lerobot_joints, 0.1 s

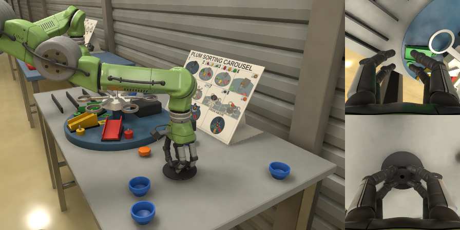R joints 25 28 18 36 150 99 35, 557 -420 26, 0 0 -100, 1 100 0, 16, tips 19 -16 146, 18 16 145, -18 16 146, -18 -17 145. L joints 0 -26 71 64 126 140 -113, 455 196 163, 0 0 -100, 51 -86 0, 31, tips 19 24 147, 18 -23 146, -18 -24 147, -18 23 147. Torso joints 808. Base. Camera 159 -1019 489, 49 78 -39, 85 -53 0
{"right_j1.pos": 25.0, "right_j2.pos": 28.4, "right_j3.pos": 17.8, "right_j4.pos": 36.1, "right_j5.pos": 149.7, "right_j6.pos": 98.8, "right_j7.pos": 35.2, "right_grip.pos": 13, "right_thumb_x.pos": 18.5, "right_thumb_y.pos": -16.4, "right_thumb_z.pos": 145.5, "right_index_x.pos": 18.4, "right_index_y.pos": 16.1, "right_index_z.pos": 145.4, "right_middle_x.pos": -18.4, "right_middle_y.pos": 16.1, "right_middle_z.pos": 145.5, "right_ring_x.pos": -18.4, "right_ring_y.pos": -17.2, "right_ring_z.pos": 145.4, "left_j1.pos": -0.1, "left_j2.pos": -25.6, "left_j3.pos": 70.9, "left_j4.pos": 63.7, "left_j5.pos": 125.9, "left_j6.pos": 140.1, "left_j7.pos": -113.2, "left_grip.pos": 25, "left_thumb_x.pos": 18.7, "left_thumb_y.pos": 23.9, "left_thumb_z.pos": 147.0, "left_index_x.pos": 18.4, "left_index_y.pos": -23.3, "left_index_z.pos": 146.3, "left_middle_x.pos": -18.4, "left_middle_y.pos": -23.8, "left_middle_z.pos": 146.8, "left_ring_x.pos": -18.4, "left_ring_y.pos": 23.4, "left_ring_z.pos": 146.7, "t1.pos": 807.7, "forward.pos": 0.0, "left.pos": 0.0, "turn_left.pos": 0.0}

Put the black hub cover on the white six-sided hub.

{"right_j1.pos": 25.0, "right_j2.pos": 25.8, "right_j3.pos": 22.2, "right_j4.pos": 38.4, "right_j5.pos": 147.2, "right_j6.pos": 104.5, "right_j7.pos": 32.6, "right_grip.pos": 0, "right_thumb_x.pos": 18.5, "right_thumb_y.pos": -9.5, "right_thumb_z.pos": 142.5, "right_index_x.pos": 18.4, "right_index_y.pos": 6.1, "right_index_z.pos": 141.4, "right_middle_x.pos": -18.4, "right_middle_y.pos": 5.1, "right_middle_z.pos": 141.5, "right_ring_x.pos": -18.4, "right_ring_y.pos": -6.2, "right_ring_z.pos": 141.5, "left_j1.pos": -0.1, "left_j2.pos": -25.7, "left_j3.pos": 71.0, "left_j4.pos": 63.7, "left_j5.pos": 125.9, "left_j6.pos": 140.1, "left_j7.pos": -113.2, "left_grip.pos": 25, "left_thumb_x.pos": 18.7, "left_thumb_y.pos": 24.5, "left_thumb_z.pos": 146.9, "left_index_x.pos": 18.4, "left_index_y.pos": -23.6, "left_index_z.pos": 146.4, "left_middle_x.pos": -18.4, "left_middle_y.pos": -23.7, "left_middle_z.pos": 146.5, "left_ring_x.pos": -18.4, "left_ring_y.pos": 23.0, "left_ring_z.pos": 146.3, "t1.pos": 807.8, "forward.pos": -0.2, "left.pos": 0.0, "turn_left.pos": 0.0}
